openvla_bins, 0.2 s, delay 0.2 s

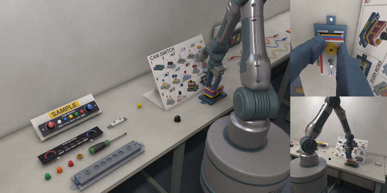R 345 -64 1547, -5 73 68, -46 -62 64, 29. Base. Camera 956, 0 -81 -59

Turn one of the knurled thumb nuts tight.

127 130 124 128 59 78 81 128 128 128
